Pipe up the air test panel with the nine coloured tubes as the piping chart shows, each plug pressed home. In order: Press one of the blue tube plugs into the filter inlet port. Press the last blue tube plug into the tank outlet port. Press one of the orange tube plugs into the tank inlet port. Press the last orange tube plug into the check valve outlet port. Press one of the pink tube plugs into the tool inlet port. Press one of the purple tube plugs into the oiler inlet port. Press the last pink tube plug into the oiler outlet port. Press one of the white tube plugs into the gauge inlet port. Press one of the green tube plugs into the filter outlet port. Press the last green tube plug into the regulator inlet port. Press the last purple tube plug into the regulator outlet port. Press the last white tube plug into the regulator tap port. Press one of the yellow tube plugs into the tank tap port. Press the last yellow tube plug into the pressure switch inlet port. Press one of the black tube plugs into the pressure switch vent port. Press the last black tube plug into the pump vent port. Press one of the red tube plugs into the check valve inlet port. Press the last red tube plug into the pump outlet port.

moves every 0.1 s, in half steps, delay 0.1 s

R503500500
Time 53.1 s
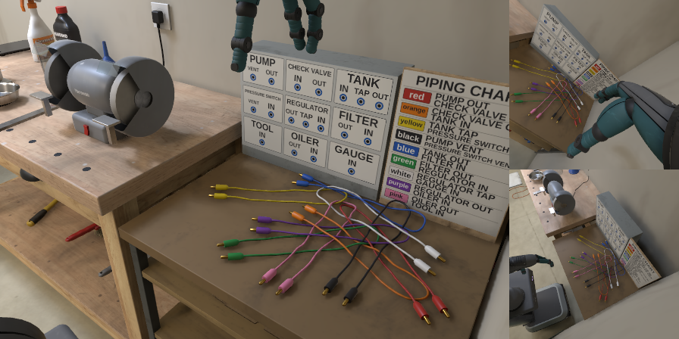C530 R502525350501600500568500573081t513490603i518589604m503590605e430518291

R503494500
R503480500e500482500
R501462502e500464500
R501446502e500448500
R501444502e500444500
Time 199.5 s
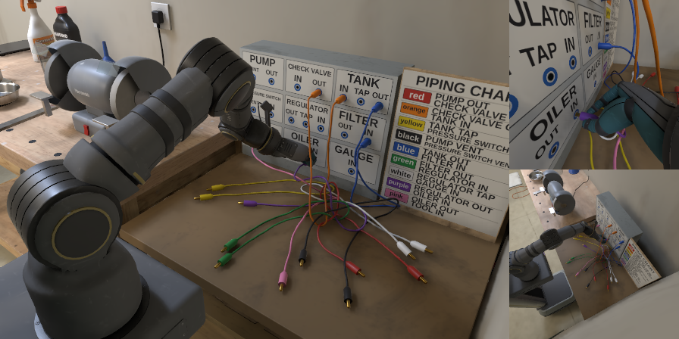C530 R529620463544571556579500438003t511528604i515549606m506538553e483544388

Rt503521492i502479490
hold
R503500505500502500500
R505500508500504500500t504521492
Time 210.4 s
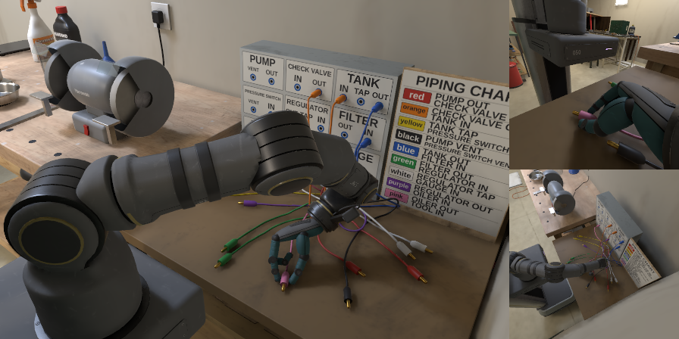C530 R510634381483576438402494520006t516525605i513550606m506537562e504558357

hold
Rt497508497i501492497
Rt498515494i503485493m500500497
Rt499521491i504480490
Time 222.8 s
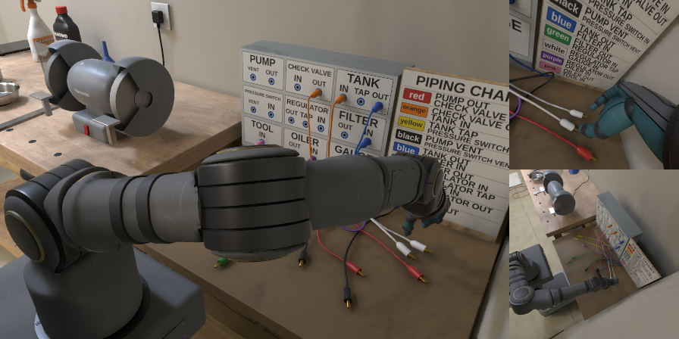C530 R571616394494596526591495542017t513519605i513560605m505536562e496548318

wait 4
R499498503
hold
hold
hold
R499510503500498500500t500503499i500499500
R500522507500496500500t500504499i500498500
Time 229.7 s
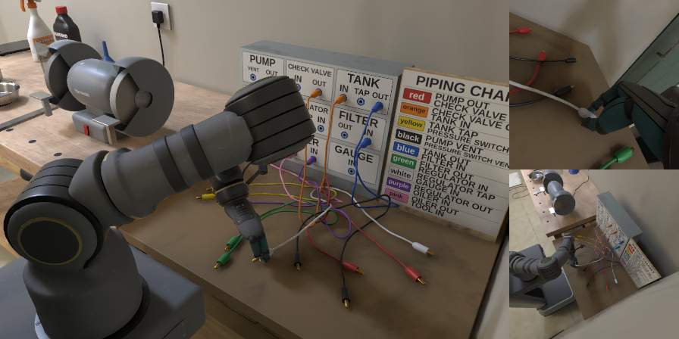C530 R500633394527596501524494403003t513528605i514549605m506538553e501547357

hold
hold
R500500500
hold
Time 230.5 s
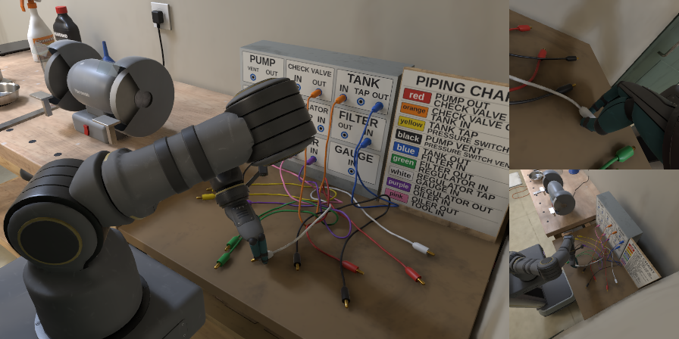C530 R500633394526596501524495403003t514528605i513549605m506538553e501547357

hold
hold
R500500500
hold
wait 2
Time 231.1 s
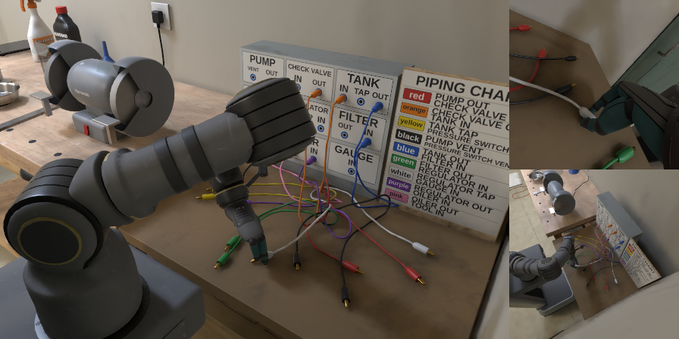C530 R500633394526596501524495403003t514528604i513549605m506538553e501547357

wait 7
Rt500505499i501495499
Rt500501500i500499500
Rt500499500i500501500
Rt500498500i500501500
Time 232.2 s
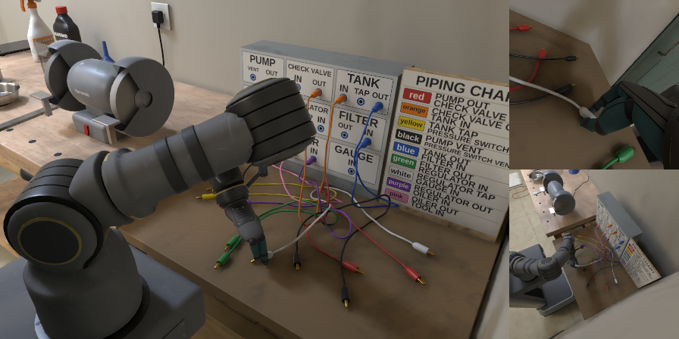C530 R500633394526596501524495403004t514527605i513550606m506538553e501547357

Rt500497500i500502500
Rt500497500i500502500
Rt500491500i500508499m500500502
Rt499491500m500499506
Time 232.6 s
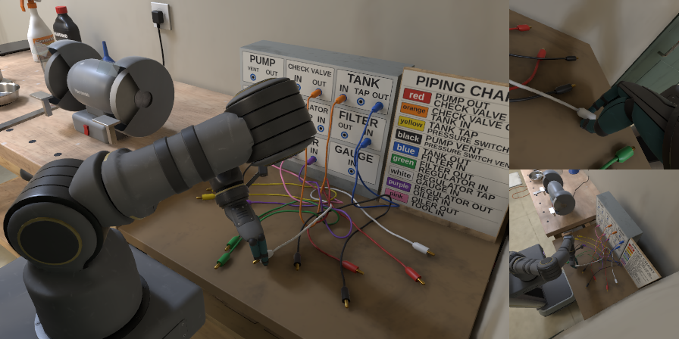C530 R500633394526596501524495403008t514525605i513553606m506538553e501547357

Rt499491500m500500505
Rt498493499m500500505
R498498501m500500505
R494490499t499496500
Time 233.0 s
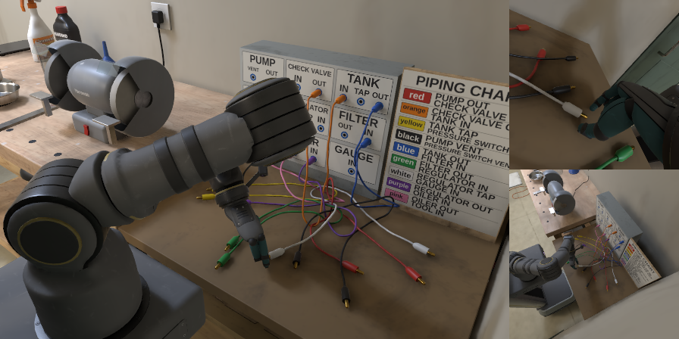C530 R500633394526596502524495403019t513517604i513559605m506537559e501547357

R489478498t499499501
R483462496499498498500t500503501e485462498
R488448500500492496500t500505500e476444499
R504438510502480489500
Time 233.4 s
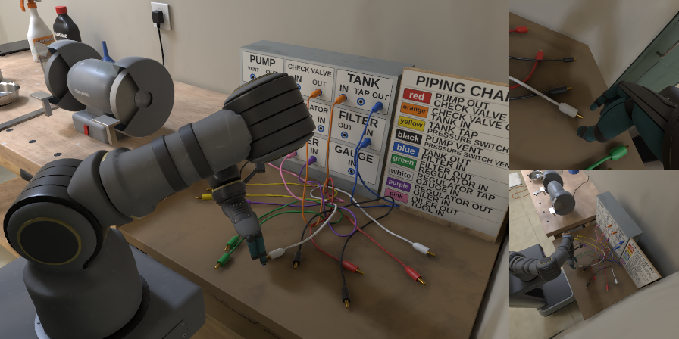C530 R498629393527596502525495403020t512516605i513560605m506537562e499542356

R530434521506466484500
R562434534509450477500
R588436542512438474500
R604438548515432472500e468452442
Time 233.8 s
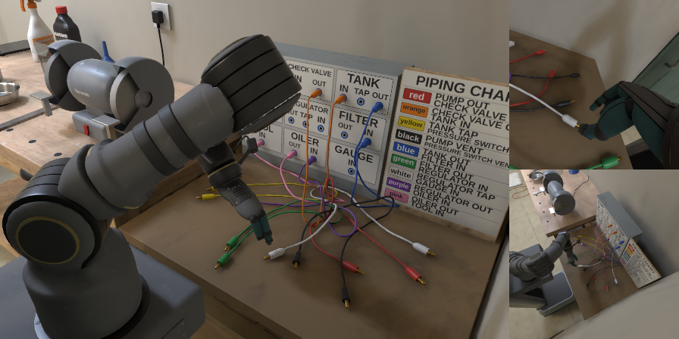C530 R504618398535593512544495410017t512519604i513560605m506537562e494532352

R611440548516428473500e469456425
R610442546518424477500e467466414
R604444541520422480500e465470404
R591450532521420484500e464480398
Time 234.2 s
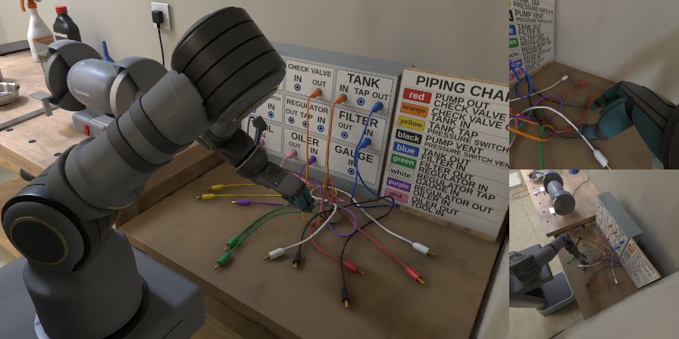C530 R522608407537585536576494436017t512519604i513560605m506537562e489526339

R572458521520420487500e464492395
R551470510518420491500e466508394
R529484501517420494500e473526394
R509498492515418498500e480542397
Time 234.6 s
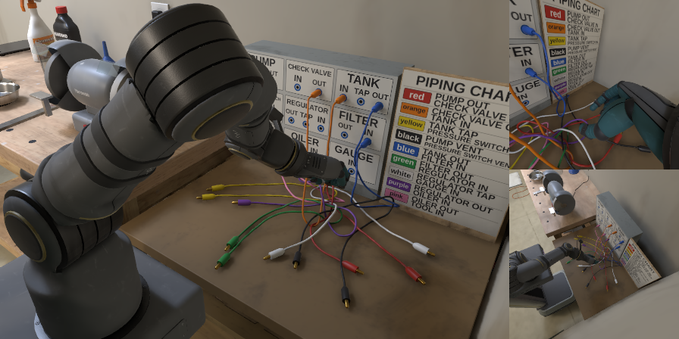C530 R533601411520578559597493476017t512519604i513560605m506537562e483526322

R495510484513418499500
R484520479512418500500
R481524477510418501500
R478526476508418502500
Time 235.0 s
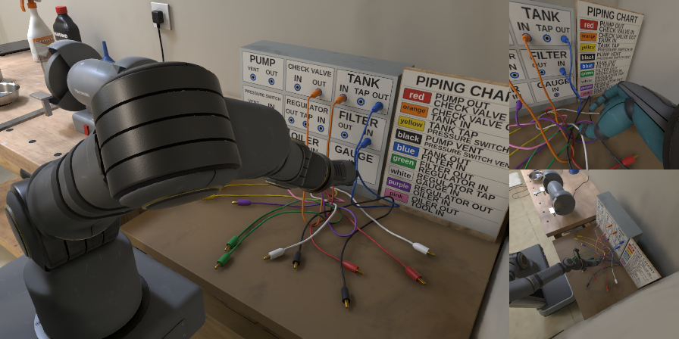C530 R532603409491574566597492522017t512519604i513560605m506537562e481534308

R481526477507418503500
R485526476507418503500
R488524477505418504500e544536522
R491522478504418502500
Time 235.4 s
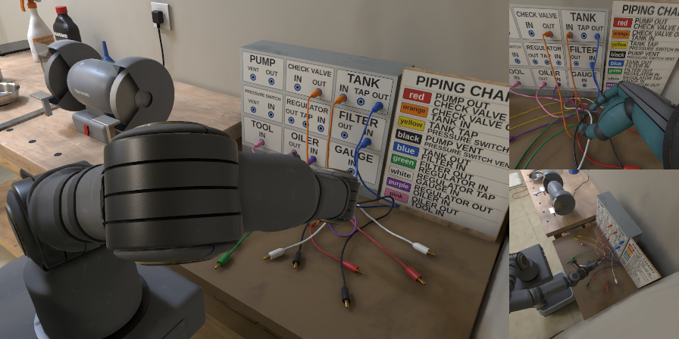C530 R527607405460572557576491564017t512519604i513560605m506537562e486541307

R493520481501418502500
R495520484501418502500
R497518488499418503500
R496518490501418502500
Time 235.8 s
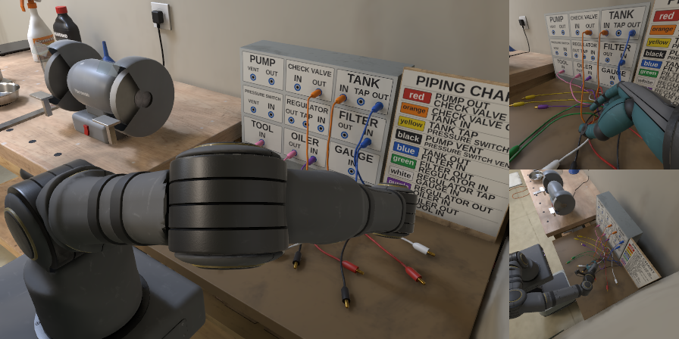C530 R525610401437571533538490592017t512519604i513560605m506537562e496548316

R497520492500422500500
R497522495500426500500
R498520497500438500500
R497516499498452501500
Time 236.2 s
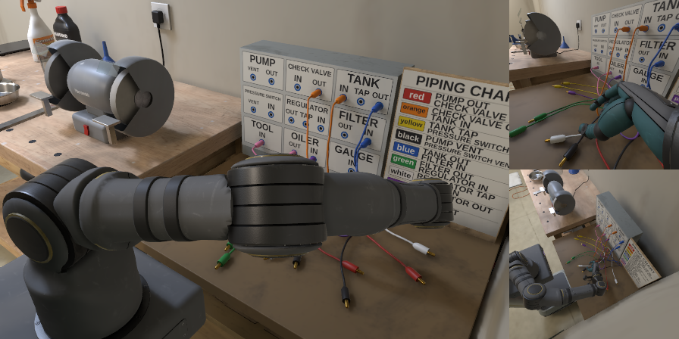C530 R525614398429571503494490599017t512519604i513560605m506537562e504557331

R498510501498470501500
R498504501500484500500
hold
hold
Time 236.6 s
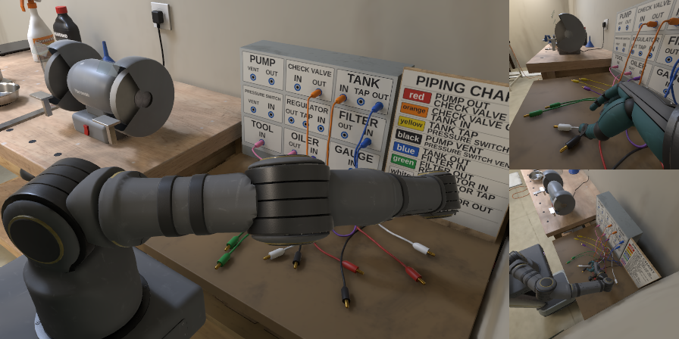C530 R525616398430570490476490597017t512519604i513560605m506537562e505561337

hold
R493508504500494500500
R484518505500488500500
R469536510500476500500
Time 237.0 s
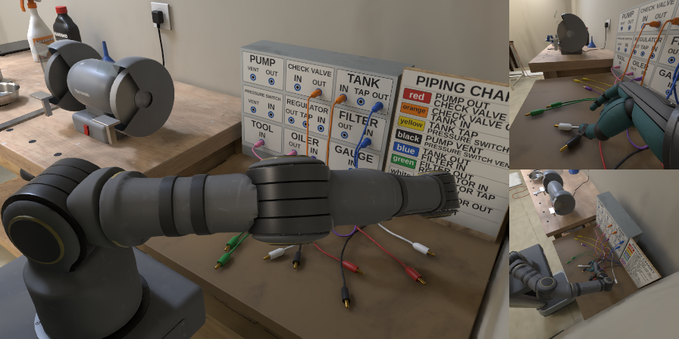C530 R524617398430570488473490596017t512519604i513560605m506537562e506561337

R456550513500466500500
R447560510500464500500
R444560505500468500500
R446552496499480498500
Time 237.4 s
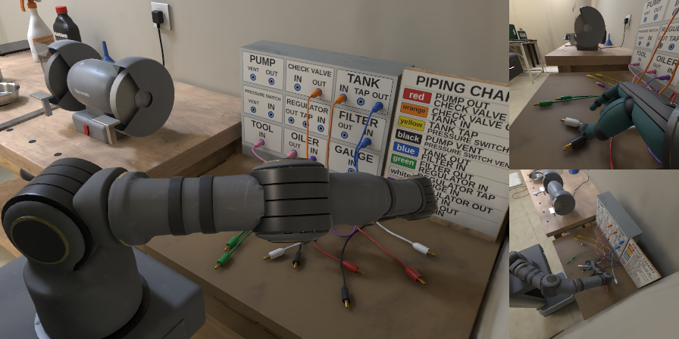C530 R516626399434570475456490589017t512519604i513560605m506537562e506565343

R454544491499490498500
R465536489500496500500
R477528491
R486522492
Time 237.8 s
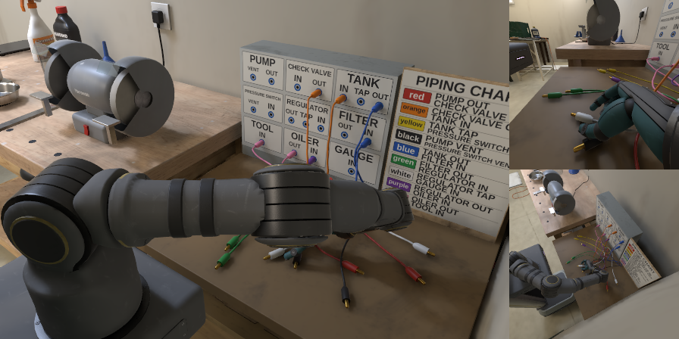C530 R509633398435570472451490587017t512519604i513560605m506537562e506566341

R491514496
hold
Rt498499501
R497506499t496498501
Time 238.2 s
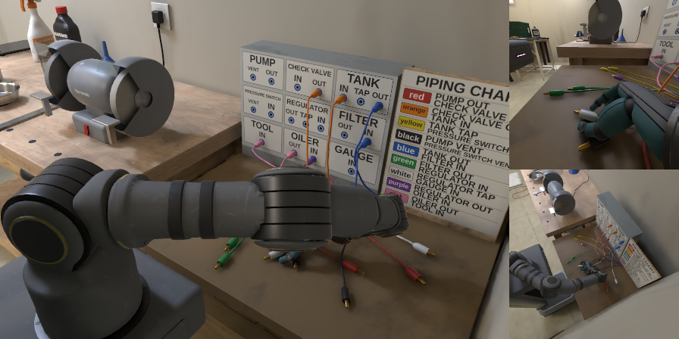C530 R508634397435570471451490587016t516520604i513560605m506537562e506566340

hold
R499506498500500500500t495497501
Rt494497501
Rt493496501
Rt494500500i499499500
R497506499t496504500i500497501
hold
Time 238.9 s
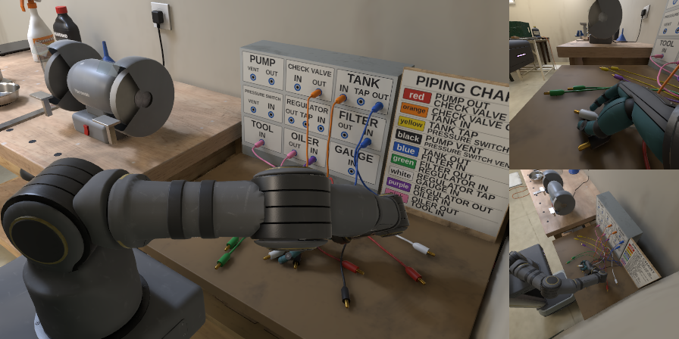C530 R508634397435570471451491587014t516522605i513559605m506537562e506566341

Rt496504500i500496500
Rt496504500i500494500
Rt496505500i500494500
Rt496505500i500495500
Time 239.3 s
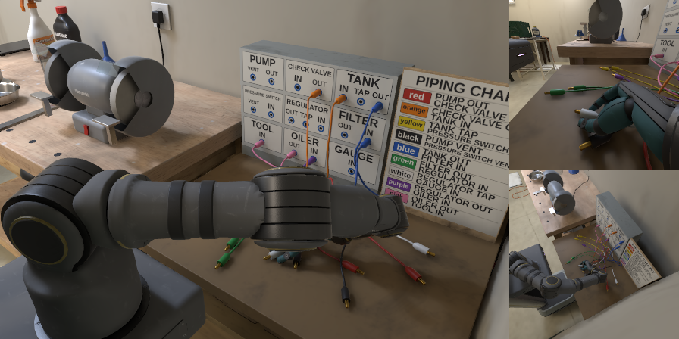C530 R508634397435570471451491587007t517526605i513553606m506537562e506566340

Rt495506500i500494500
Rt496506500i501494500
Rt496504498i501495498
Rt497512495i502488495m500500498
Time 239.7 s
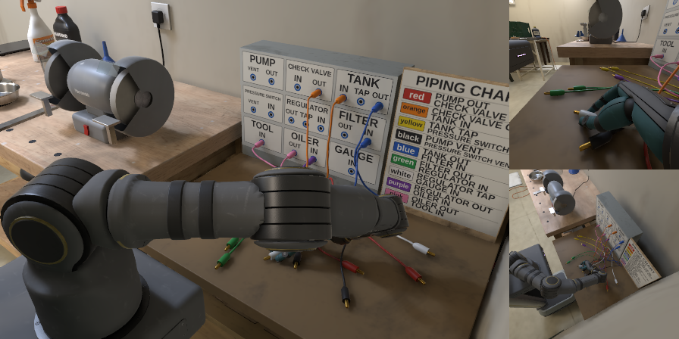C530 R508634397435570471451490587003t517528606i513551606m506537562e506567340

Rt498519492i503482492m500500497
Rt498522491i503480492
Rm500500497
Rt498520492m500500497
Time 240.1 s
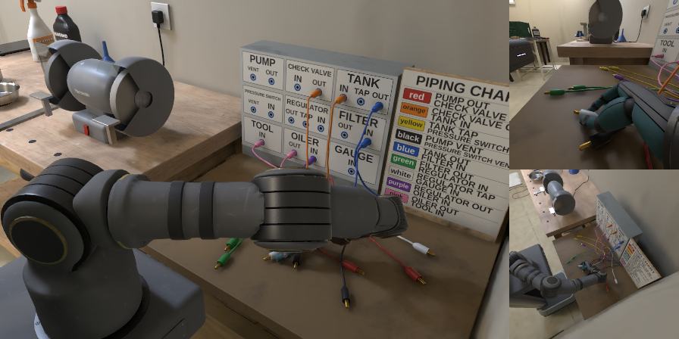C530 R508634397435570471451490587001t517530604i518550606m506537559e506567340

Ri499479490
hold
Rt499520492m500500497
Ri502480491
